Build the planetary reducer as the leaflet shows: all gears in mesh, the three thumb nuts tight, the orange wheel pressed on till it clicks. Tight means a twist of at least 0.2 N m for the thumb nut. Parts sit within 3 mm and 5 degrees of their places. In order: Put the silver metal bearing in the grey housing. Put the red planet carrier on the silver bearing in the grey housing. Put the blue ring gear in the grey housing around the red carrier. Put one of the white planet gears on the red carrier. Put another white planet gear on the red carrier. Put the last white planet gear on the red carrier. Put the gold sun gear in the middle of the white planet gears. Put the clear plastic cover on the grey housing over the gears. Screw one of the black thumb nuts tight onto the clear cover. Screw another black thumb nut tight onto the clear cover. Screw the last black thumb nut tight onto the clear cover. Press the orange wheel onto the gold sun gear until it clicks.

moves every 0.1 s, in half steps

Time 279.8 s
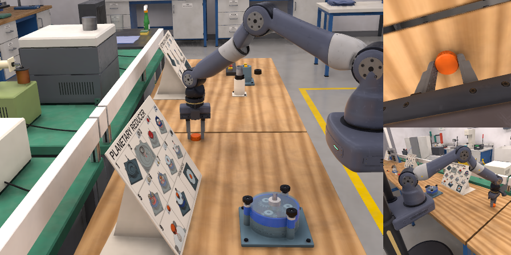C522 R495667643500600500600500503039e550554608

hold
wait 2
R501472498
R503442495
R509418482
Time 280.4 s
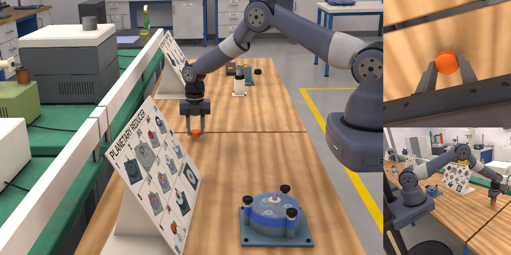C522 R495661643499600500600501503038e551549607

R513410466
R519414444
R526430425
R530448411
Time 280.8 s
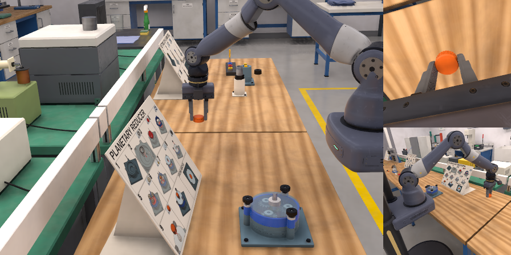C522 R499643631499600500600501503038e556531599

R531464405
R534478404
R536486400
R536494398
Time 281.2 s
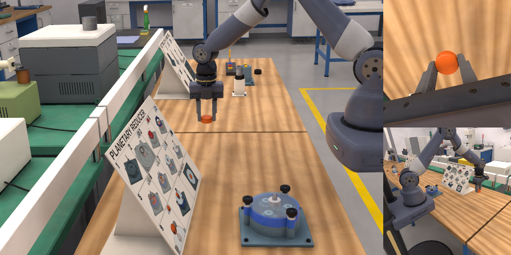C522 R506638613499600500600501503038e561519587

R536498398
R536498398
R535498399
R536498400
